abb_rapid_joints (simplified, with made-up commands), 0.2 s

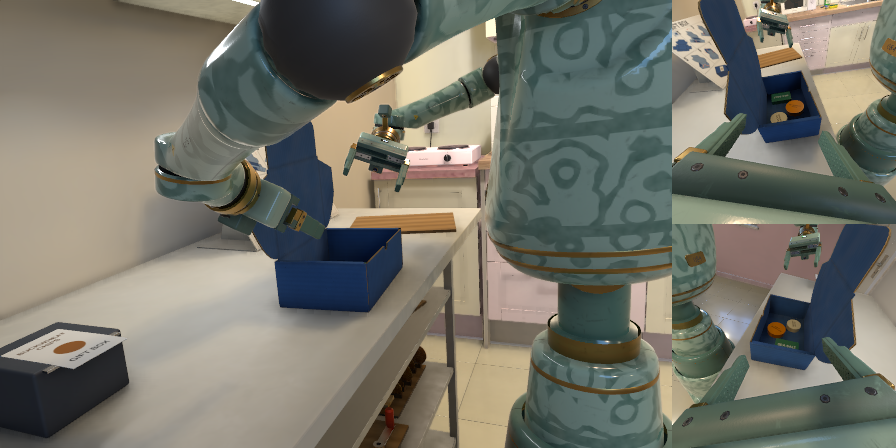R joints 60 64 -79 92 163 -71 78, 413 -212 1032, -8 89 -45, 89 27 37, 102. L joints 54 67 -75 103 155 -56 83, 400 192 1036, 3 -89 -45, -93 14 -33, 101. Torso joints 431. Base. Camera 33 823 1173, 41 -89 -21, -91 -40 -8
T_ROB_R: MoveAbsJ [59.8,63.6,-79.2,92.5,162.8,-70.7,78.3], v10, fine, tool0;
T_ROB_R: g_MoveTo 102.2;
T_ROB_L: MoveAbsJ [54.4,67.3,-75.3,103.1,154.9,-56.2,83.3], v10, fine, tool0;
T_ROB_L: g_MoveTo 100.8;
Set_torso [430.9];
Set_base [0.0,0.0,0.0];

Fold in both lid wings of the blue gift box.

T_ROB_R: MoveAbsJ [43.6,59.4,-57.5,86.7,164.1,-81.1,88.1], v500, fine, tool0;
T_ROB_R: g_MoveTo 110.0;
T_ROB_L: MoveAbsJ [45.8,65.6,-66.9,99.1,163.2,-60.4,82.3], v200, fine, tool0;
T_ROB_L: g_MoveTo 109.8;
Set_base [0.0,-0.1,0.0];
